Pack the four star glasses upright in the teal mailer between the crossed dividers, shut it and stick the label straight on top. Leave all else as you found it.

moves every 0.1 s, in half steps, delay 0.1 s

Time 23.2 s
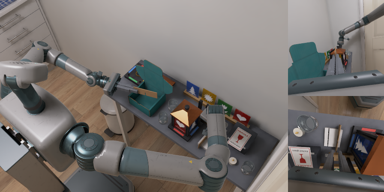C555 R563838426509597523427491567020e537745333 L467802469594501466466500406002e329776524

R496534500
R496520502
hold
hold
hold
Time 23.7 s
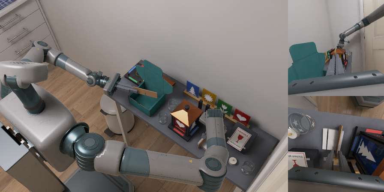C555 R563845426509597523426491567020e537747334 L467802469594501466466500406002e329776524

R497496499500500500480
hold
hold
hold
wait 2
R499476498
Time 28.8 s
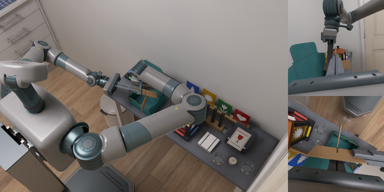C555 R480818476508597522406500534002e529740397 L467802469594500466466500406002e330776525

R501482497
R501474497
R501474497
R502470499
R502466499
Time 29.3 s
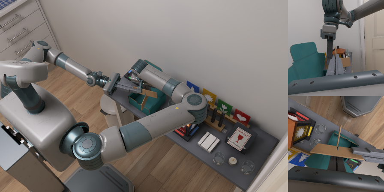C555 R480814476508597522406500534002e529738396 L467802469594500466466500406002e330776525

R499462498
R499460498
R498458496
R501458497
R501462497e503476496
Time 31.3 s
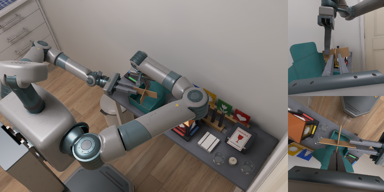C555 R481801476508597522406500534002e529729396 L467802469594500466466500406018e330776525

L502498495
hold
hold
hold
L472498506
L444498518
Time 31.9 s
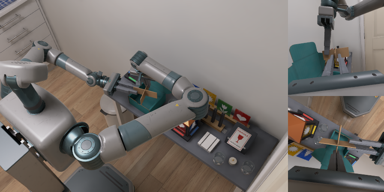C555 R481801476508597522406500534002e529729396 L467802469594500466466500406018e329776525

L431504532506500503500
L439512539514500509500
L459524551525500516500
R502502499 L475534559531500524500e470450511
R503516510501508502500 L481538567534500530500e472458508
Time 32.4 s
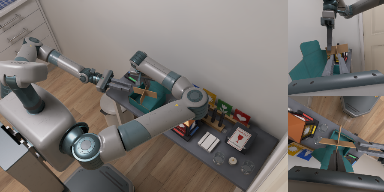C555 R480801476508597522406500534002e529729396 L455805477594509466466507406018e317767526

R503534523500516500500 L478538570531500533500e465488494
R505554540500526500500 L469536578530498536500e458498489
R505570552501532497500 L457532582527498538506e460486492
R506576558501536497500 L449528591530496539500
R507578555501536497500 L445524593530498539500
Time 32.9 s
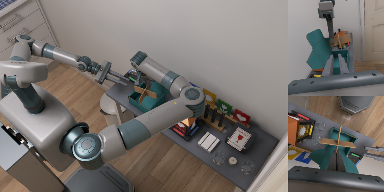C555 R481811483511597520412500548002e525736404 L449813494588539472463519409024e309762525

R507566546501530497500 L440518588533500537500
R505550536502524499500 L438512583535504536500
R504528520502514499500 L431506575536510533500
R502512508 L428500570535514531500
L423496564532518531500e479446502
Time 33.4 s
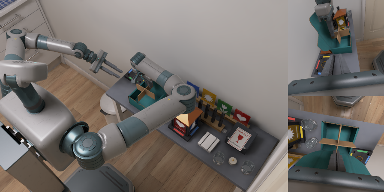C555 R483823492516597517423501564002e520743411 L436817513574566483454530416024e303751526

L418490559532520531500
L412486551529524532500
L408480544526526532500
L418480532520526530500
L433480522515524524500
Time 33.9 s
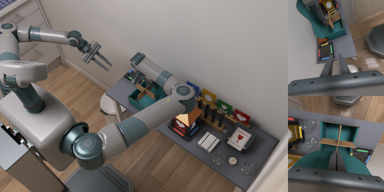C555 R483823492516597518423501564002e520744411 L418815525555583489435534433024e297742525

L458486511508516516500
L480492504505508509500
hold
hold
hold
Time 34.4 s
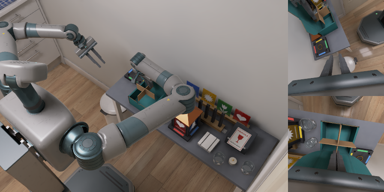C555 R483823492516597518423501564002e520744411 L411813528546588489426531441024e296740524

hold
R503504501
R506512503
R509524504
R505536502
R503552501e490528507
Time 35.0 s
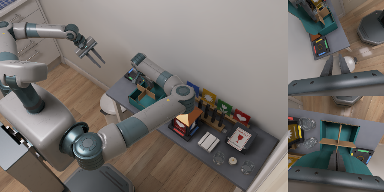C555 R484826493516597517423501564002e519746411 L411813528546588489426531441024e296740524

R501568497
R501574497
R501574497
R500560496
R501544497
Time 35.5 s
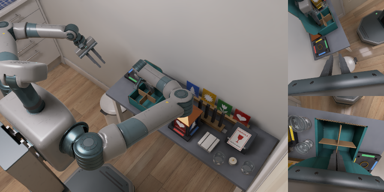C555 R484840493516597517423501564002e517755412 L411813528546588489426531441024e296740525

R501524497
R499510498500500500512
hold
hold
hold
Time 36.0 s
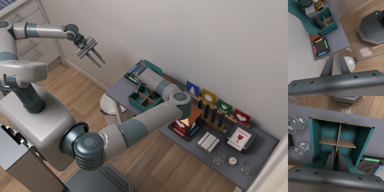C555 R484845493516597517423501564014e517757412 L411813528546588489426531441024e296740524

hold
hold
R501466497
R502434495e510458502
R505406484502502499500
R513404464502504499500
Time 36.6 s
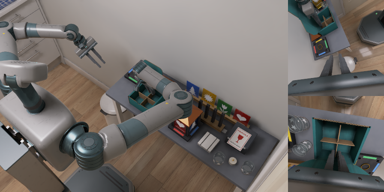C555 R484837493516597518423501564014e518751411 L411813528546588489426531441024e296740524

R527422431502508499500
R543444402503510496500
R565474388506516494500e557480402
R582496395507522492500
R605516429510528490500
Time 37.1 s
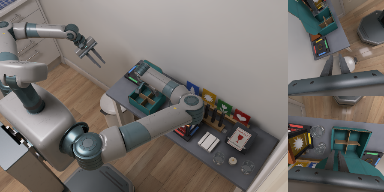C555 R494826475521596520429501571014e529744394 L411813527546588489426531441024e296740524

R614526467510530490500
R606526496510526490500
R583520508507522492500
R549510508
hold
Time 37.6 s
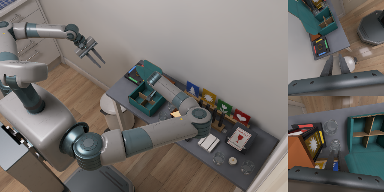C555 R514831472530593521443500582014e533748385 L411813528546588489426531441024e296740524

R505500497
R500498496502500499493
hold
hold
hold
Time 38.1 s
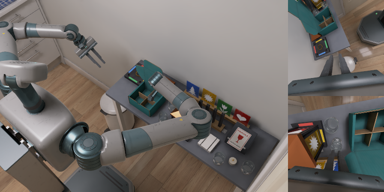C555 R515831472531593521444500583014e533748384 L411813528546588489426531441024e296740524

hold
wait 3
R502512499e498500508
R502526499e496508509
R502544499
R501554497
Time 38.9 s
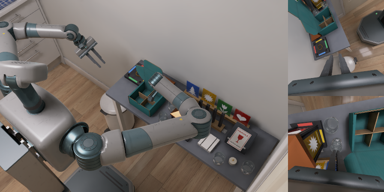C555 R515834472531593521444500583004e532749385 L411813528546588489426531441024e296740524

R500556496500500500500
R501548497
R499530498
hold
hold
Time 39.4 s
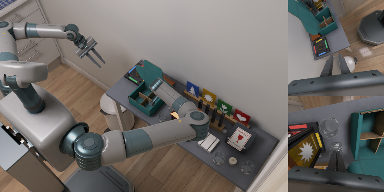C555 R515844472531593521444500583004e531755386 L411813528546588489426531441024e296740524

hold
R501498497500500500522
hold
hold
hold
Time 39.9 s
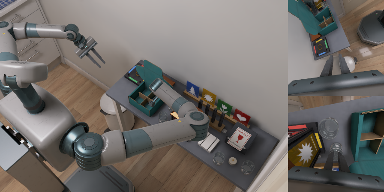C555 R515844472531593521444500583018e531755386 L411813528546588489426531441024e296740524

hold
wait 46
R498496496
hold
R499494498
R501492497
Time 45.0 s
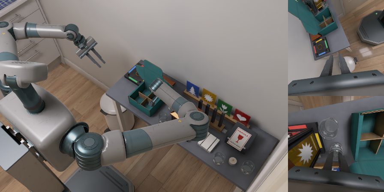C555 R515844472531593521444500583020e531755386 L411813528546588489426531441024e296740524

R501474497
R497454495
R483430489500498500500e508460498
R462416479500494500500e511452494
R446406470500492500500e508450498
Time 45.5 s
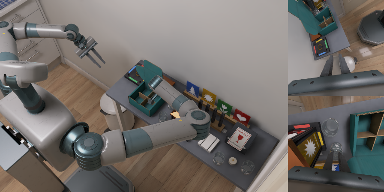C555 R513834471531593521443500582020e532749385 L411813528546588489426531441024e296740524

R436404464500490500500e506450499
R436408464500490500500
R439420474500486500500
R442454510500482500500
R447488553498478501500
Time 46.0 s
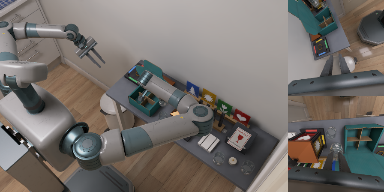C555 R499816466529592525435500576020e533740385 L411813527546588489426531441024e296740524

R448516586498476501500e466508581
R452524598500476500500
R456520584500480500500
R466514563502486499500
R480506535
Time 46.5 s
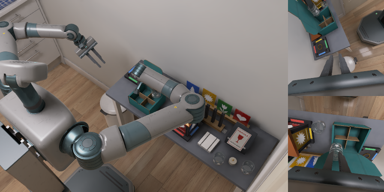C555 R490820484525593527424501566020e526742401 L411813528546588489426531441024e296740524

R491502514503496501500
hold
hold
hold
hold
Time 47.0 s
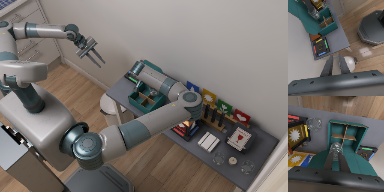C555 R489821486524593529423500564020e526743402 L411813528546588489426531441024e296740524

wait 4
R502506499
R504516500
R504534498499498498500
R504550498
R501566497e493536504
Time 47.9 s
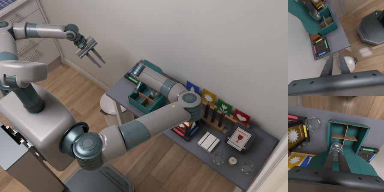C555 R489826486524593529423501564020e525746402 L411813528546588489426531441024e296740524

R499576498e489544506
R499570498e488544507
R501560497e490540503
R501544497e492530502
R500534496e494522501
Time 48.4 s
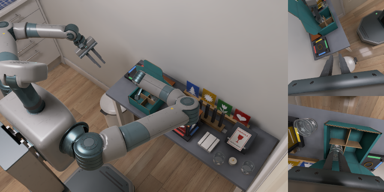C555 R489840486524593528423501563020e523754403 L411813528546588489426531441024e296740524

R500520496
hold
hold
hold
R499498498501500502490
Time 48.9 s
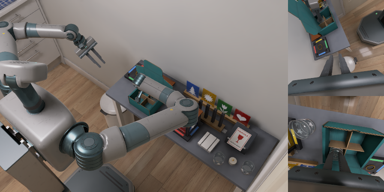C555 R489843486525593529423501564020e523756403 L411813528546588489426531441024e296740524

R499498498501500502490
hold
hold
hold
hold
R500498496500500500503
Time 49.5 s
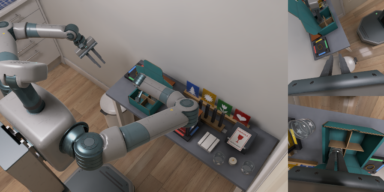C555 R489843486524593529423500564009e523756402 L411813528546588489426531441024e296740524

R501498497500500500503
R501500497500500500495
hold
hold
hold
